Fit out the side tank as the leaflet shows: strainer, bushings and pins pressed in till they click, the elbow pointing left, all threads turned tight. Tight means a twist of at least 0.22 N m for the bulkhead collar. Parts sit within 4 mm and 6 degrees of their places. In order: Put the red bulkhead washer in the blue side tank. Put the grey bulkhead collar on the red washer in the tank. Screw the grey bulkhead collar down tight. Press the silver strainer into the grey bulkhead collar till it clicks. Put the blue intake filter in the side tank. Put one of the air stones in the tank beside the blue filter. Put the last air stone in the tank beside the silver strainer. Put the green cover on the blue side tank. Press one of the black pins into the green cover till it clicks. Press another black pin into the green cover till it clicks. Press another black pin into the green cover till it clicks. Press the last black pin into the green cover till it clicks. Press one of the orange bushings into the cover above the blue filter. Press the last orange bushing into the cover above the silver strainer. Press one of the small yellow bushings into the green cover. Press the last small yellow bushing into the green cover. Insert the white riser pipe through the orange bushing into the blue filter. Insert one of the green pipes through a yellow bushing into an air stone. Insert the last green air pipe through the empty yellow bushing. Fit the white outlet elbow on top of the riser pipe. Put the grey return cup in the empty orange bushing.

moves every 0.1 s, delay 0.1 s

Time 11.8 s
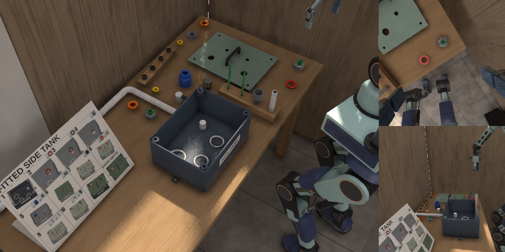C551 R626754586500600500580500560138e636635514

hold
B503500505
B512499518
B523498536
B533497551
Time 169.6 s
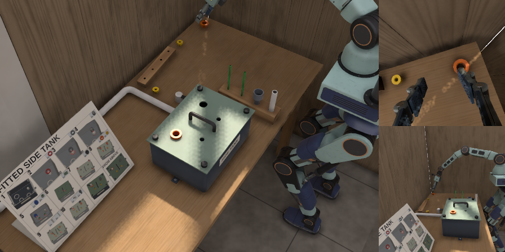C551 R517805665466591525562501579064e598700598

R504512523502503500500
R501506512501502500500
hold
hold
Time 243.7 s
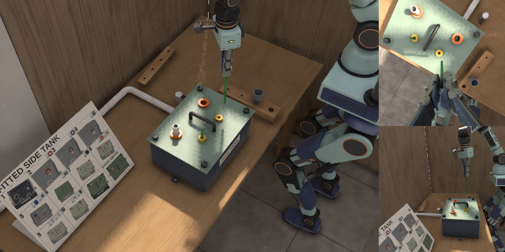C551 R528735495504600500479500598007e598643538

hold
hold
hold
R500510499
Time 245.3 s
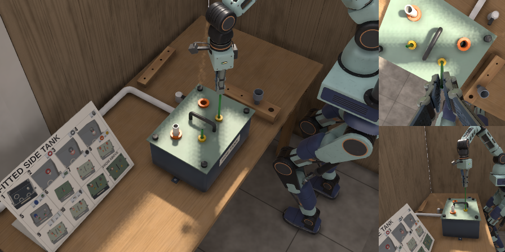C551 R526753495504600500480501598007e591648538

R500522500
R500530500
R500531500e487513502
R500532500e486514502
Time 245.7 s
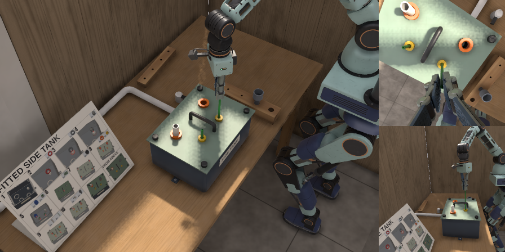C551 R526763495504600500481501598007e586652539

R500531500
R500529499
R500525500
R500518500
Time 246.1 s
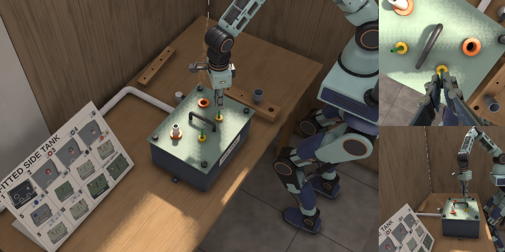C551 R526775495504600500481501598007e582656538

R500513500
R500511500
R500511500
R500507500
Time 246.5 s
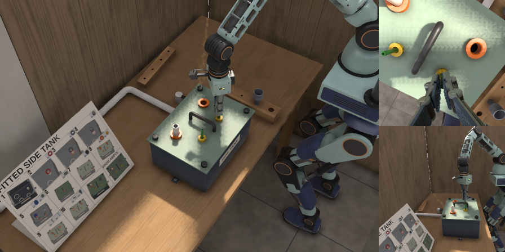C551 R526781494504600500481501598007e580659538

R500502500
hold
hold
R500502500500500500514
hold
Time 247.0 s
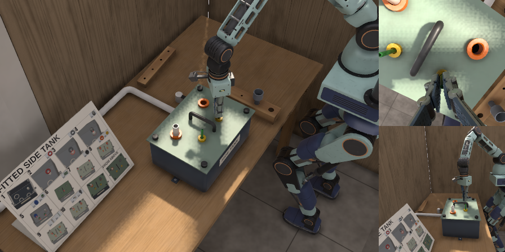C551 R526783494504600500481501598007e579660538

hold
hold
hold
hold
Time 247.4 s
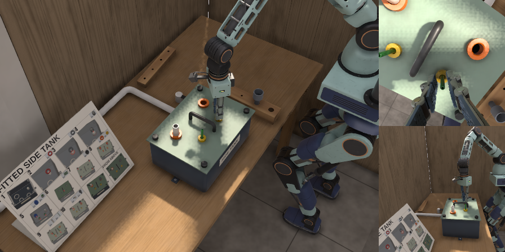C551 R526783494504600500481501598021e579660538

hold
hold
R500488501
R498475503
R494470510500501500500
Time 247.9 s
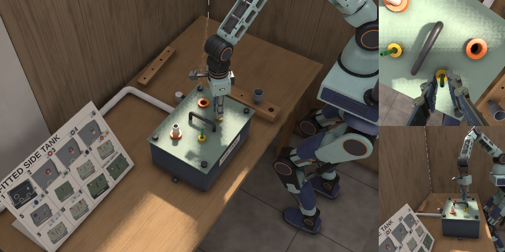C551 R526780495504600500480501598021e580659538

R488474518500502500532
R480481530500504500500e504499515
R474488539500505501500e500506519
R472497544500506501500
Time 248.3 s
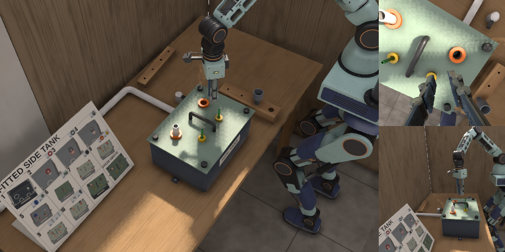C551 R519769505503600500485501599032e584656542

R472504544500506501500
R472510543500505501500
R472515544501505501500
R473519541501505501500
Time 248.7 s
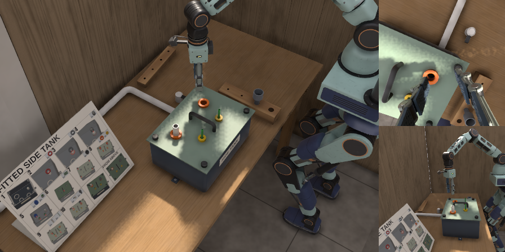C551 R507772524502600499493501600053e581662549

R474522539501505501500
R476527538500505502500
R477532535500505502500
R479537532501504502500e485536511
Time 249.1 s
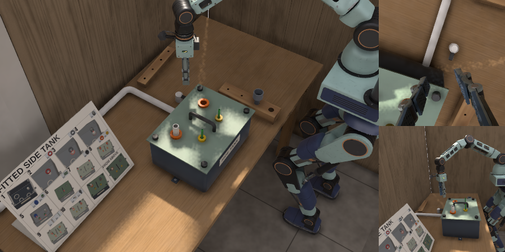C551 R496782541501600499501501600053e575674554

R482542525501503501500
R488545518
R493544510501501502500
R497535503501501502500
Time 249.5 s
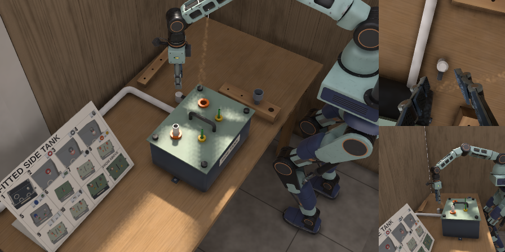C551 R489800551501600499505501600053e568690558

R498524500
R499512500
R500504500
hold
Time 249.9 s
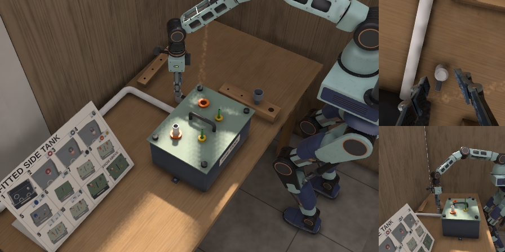C551 R489809551500600500505500600053e566697557

hold
R500508500
R501516499
R501519499
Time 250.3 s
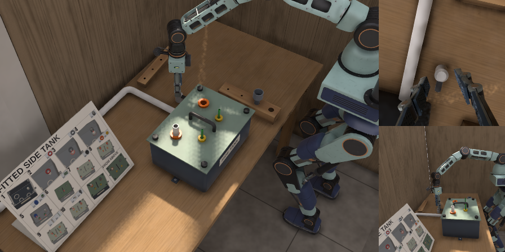C551 R489812551500600500505500600053e566698557

R500517500
R500518500
R500518499
R500516499
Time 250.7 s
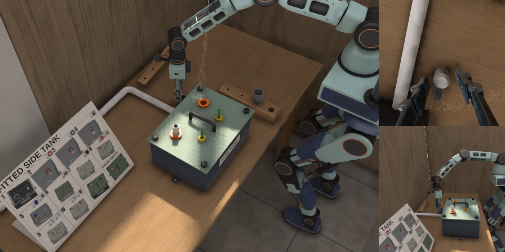C551 R489820551500600500505500600053e565703557

R500513500
R500508500
hold
hold
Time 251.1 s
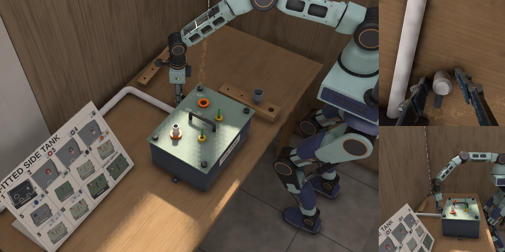C551 R489824551500600500505500600053e564708556

R500500501500500500460
R500500501499500500460
R500500500499500500460
R500500500500500500460
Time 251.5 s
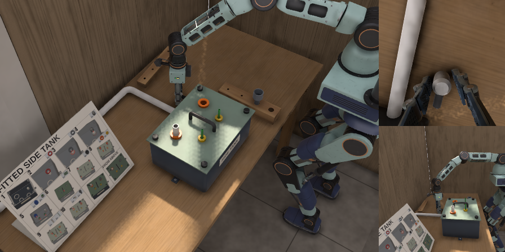C551 R489824551500600499505501600037e564708556

R500500500500500500469
R500500500
hold
hold
R500487499
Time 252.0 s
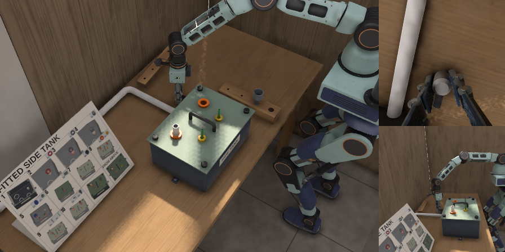C551 R489824551500600499505501600030e564708556

R500471499500501500500
R500457496500503500500e505471502
R500450492500505499500e507468500
R500447487500508499500
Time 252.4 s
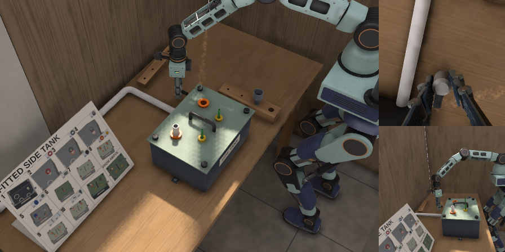C551 R489813550499600499507501600030e566699557

R500447483500511499500
R500450477500514499500
R500452474500516499500
R500454471500517500500
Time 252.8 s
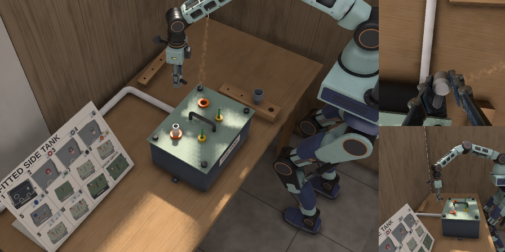C551 R489791543499600500523500597030e569684553

R500459470500518500500
R500464470499519499500
R500468469499519499500
R500472470500519500500e503489483
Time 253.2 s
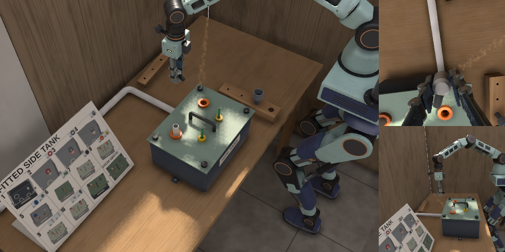C551 R489771528500600499552501586030e572672542

R500476469500519500500
R500479469500519500500
R499482470500519500500
R500485470500519500500
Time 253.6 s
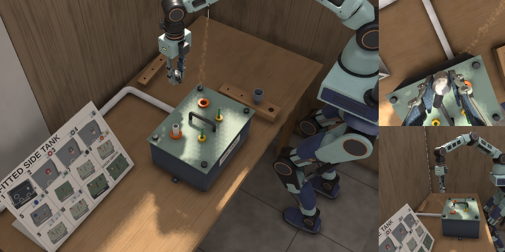C551 R489760515500600500574500567030e572669534

R500488469500519500500
R500491469500519500500
R499494469500519500500
R499498469499519500500
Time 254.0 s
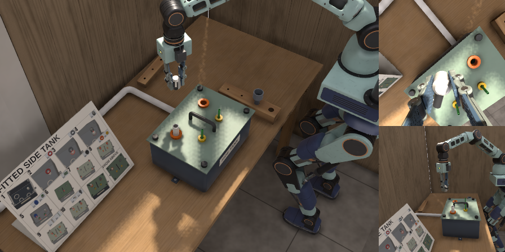C551 R489756503500600500589500546030e572668527

R500502470500519500500
R500507470500518501500
R500511469500518501500
R500516470500518501500
